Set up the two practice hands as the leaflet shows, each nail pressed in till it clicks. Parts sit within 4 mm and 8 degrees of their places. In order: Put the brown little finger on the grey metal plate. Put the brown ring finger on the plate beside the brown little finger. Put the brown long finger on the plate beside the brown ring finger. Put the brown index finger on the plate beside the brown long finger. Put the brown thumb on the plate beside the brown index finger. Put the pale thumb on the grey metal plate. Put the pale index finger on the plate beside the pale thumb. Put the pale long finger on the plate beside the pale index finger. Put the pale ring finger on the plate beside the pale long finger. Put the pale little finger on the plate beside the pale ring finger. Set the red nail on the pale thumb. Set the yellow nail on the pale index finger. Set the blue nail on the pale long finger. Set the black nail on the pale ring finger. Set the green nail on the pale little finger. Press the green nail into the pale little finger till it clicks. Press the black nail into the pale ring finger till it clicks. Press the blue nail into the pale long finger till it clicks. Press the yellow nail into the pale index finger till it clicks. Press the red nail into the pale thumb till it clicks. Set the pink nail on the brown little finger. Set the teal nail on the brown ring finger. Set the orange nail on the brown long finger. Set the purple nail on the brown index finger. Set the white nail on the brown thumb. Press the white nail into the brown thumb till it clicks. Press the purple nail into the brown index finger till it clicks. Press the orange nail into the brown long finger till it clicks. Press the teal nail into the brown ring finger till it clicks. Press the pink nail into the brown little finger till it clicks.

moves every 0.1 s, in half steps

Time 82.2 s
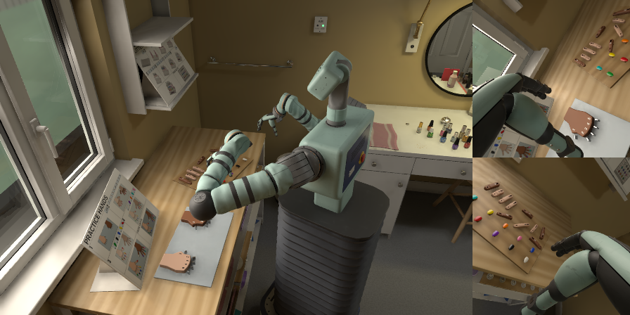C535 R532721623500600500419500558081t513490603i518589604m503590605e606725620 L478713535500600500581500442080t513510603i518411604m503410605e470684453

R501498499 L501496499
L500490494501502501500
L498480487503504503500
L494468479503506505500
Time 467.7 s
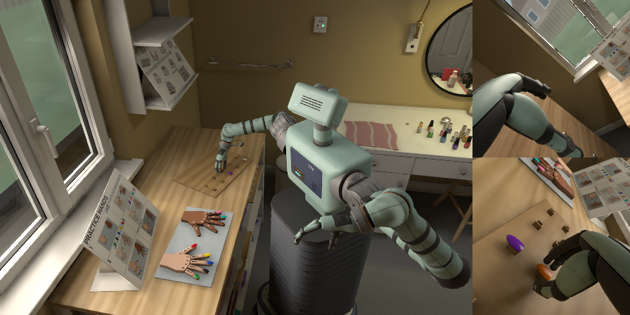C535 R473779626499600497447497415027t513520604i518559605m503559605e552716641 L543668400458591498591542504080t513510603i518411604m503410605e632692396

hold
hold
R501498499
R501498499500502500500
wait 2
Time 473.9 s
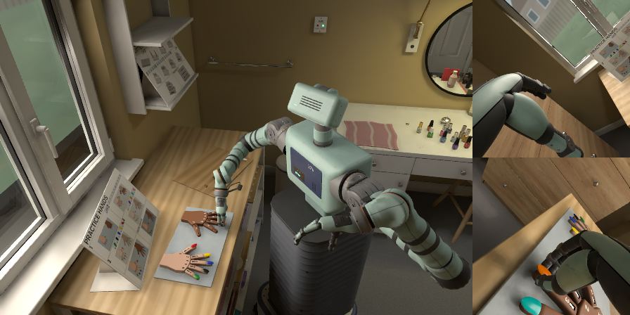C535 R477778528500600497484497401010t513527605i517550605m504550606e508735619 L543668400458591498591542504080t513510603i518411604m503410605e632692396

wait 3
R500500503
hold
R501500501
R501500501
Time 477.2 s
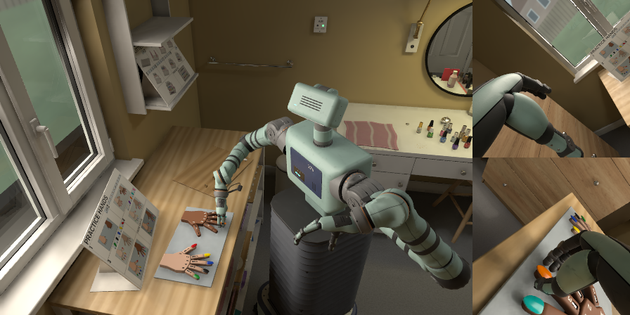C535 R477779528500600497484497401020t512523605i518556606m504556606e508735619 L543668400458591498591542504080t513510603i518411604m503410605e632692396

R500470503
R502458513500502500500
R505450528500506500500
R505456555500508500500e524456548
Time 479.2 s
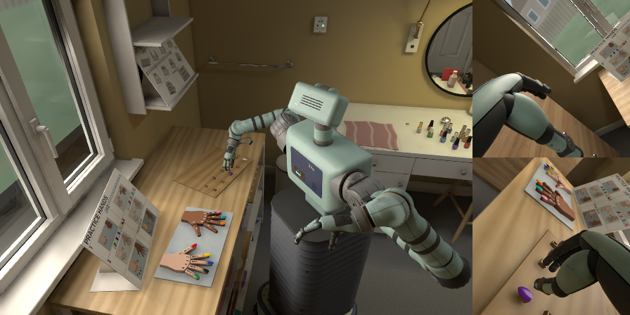C535 R485769615498600496448496415020t512523605i518556606m504556606e565707641 L543668400458591498591542504080t513510603i518411604m503410605e632692396

R504506535e505506497
R501500520
R500498506500502500500
hold
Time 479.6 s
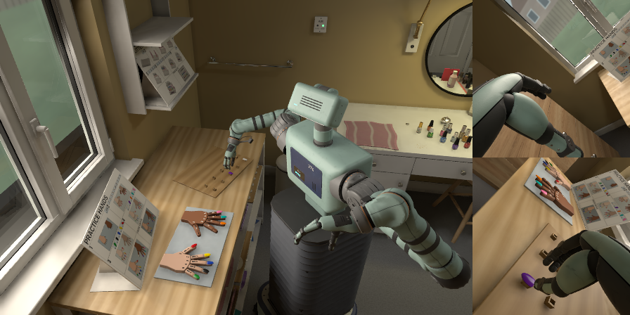C535 R485769618498600496446496416020t512523605i518556606m504556606e566708641 L543668400458591498591542504080t513510603i518411604m503410605e632692396

R500498500
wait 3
R499498499
hold
hold
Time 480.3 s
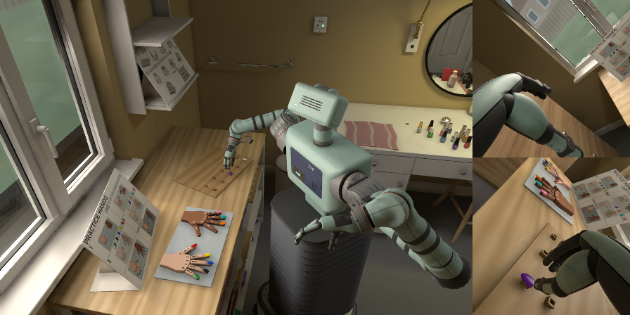C535 R485769618498600496446496416020t512523605i518556606m504556606e565708641 L543668400458591498591542504080t513510603i518411604m503410605e632692396

hold
R500508500503500500500t501497500i500503500m500503500
R500520500
R500530500
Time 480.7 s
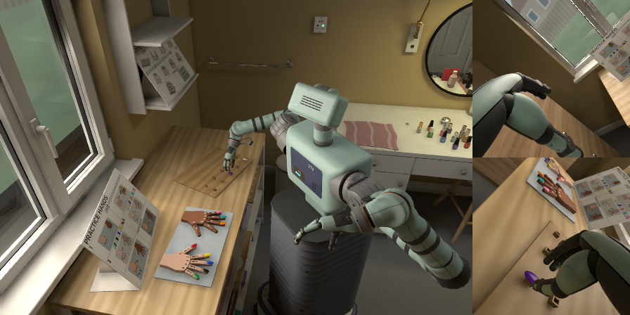C535 R485773618498600497446497416025t513520605i518559606m503558606e565709641 L543668400458591498591542504080t513510603i518411604m503410605e632692396

R500536500
R500530500
R501520499
R501510501
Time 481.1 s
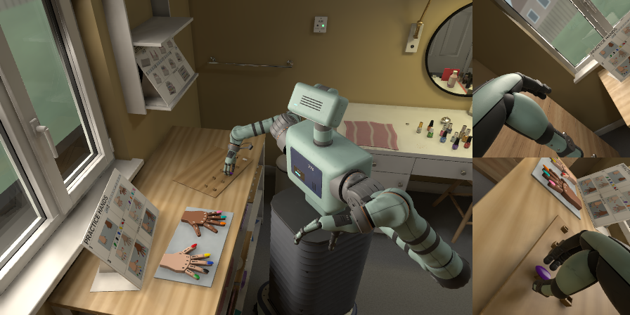C535 R485779618498600497446497416026t513520605i518559606m503559606e564714639 L543668400458591498591542504080t513510603i518411604m503410605e632692396

hold
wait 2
Rt500508500i500494500m500494500
hold
Rt500508500i500494500m500494500
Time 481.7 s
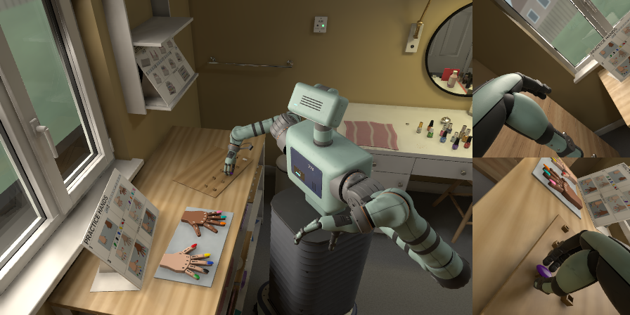C535 R485779618498600497446497416017t513525605i518555606m504554606e564714639 L543668400458591498591542504080t513510603i518411604m503410605e632692396

Rt500507499i500494499m500494499
Rt500506499i500494499m500494499
Rt500503499i500499500m500499500
Rt500506498i500498499m500499499
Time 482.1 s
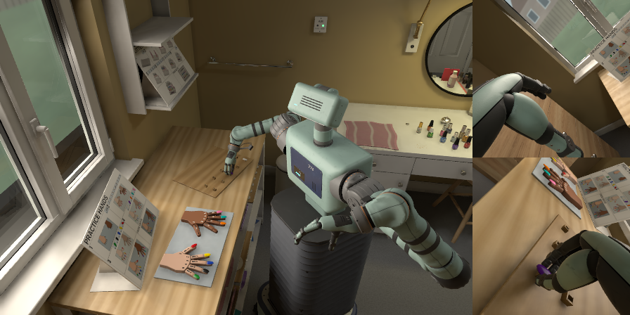C535 R485779618498600497446497416010t513528605i518551606m503551606e564714639 L543668400458591498591542504080t513510603i518411604m503410605e632692396

hold
Ri500497499
hold
hold
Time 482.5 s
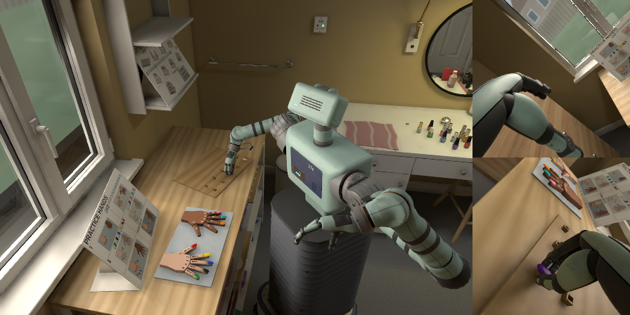C535 R485779618498600497446497416010t513529605i518552605m503551605e564714639 L543668400458591498591542504080t513510603i518411604m503410605e632692396

R500482500
R500466497
R498456485
R495450463
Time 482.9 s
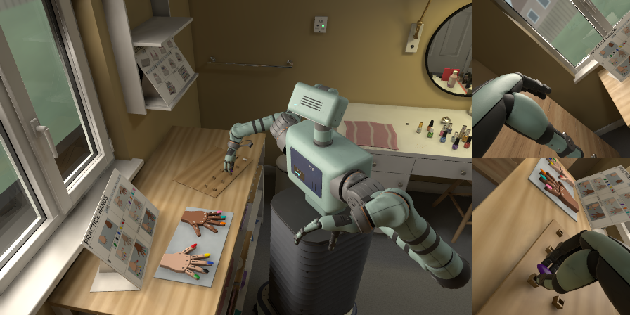C535 R485773617498600498446497416010t513529605i518552605m503552605e565710640 L543668400458591498591542504080t513510603i518411604m503410605e632692396

R490458435
R486472410
R484482398499500499500
R485486393
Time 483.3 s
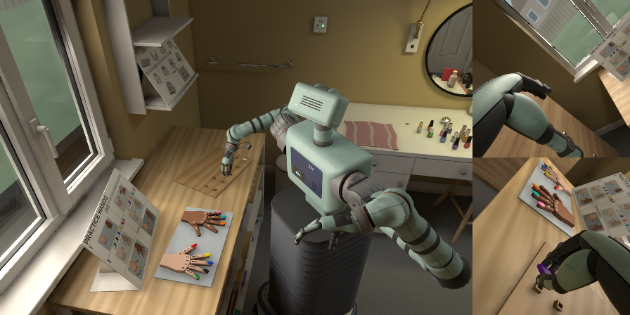C535 R482767598499600498446498416010t513529605i518552605m503552605e559706643 L543668400458591498591542504080t513510603i518411604m503410605e632692396

R483492392
R483494392e431524500
R485496393e426538490
R483500392e420550482
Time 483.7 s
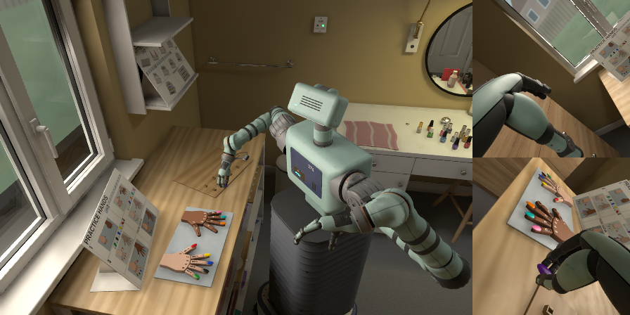C535 R478766574499600498446498416010t513529605i518552605m503552605e544711643 L543668400458591498591542504080t513510603i518411604m503410605e632692396

R483502392e416560471
R482504393e417568458
R482506393497502500500
R483508392
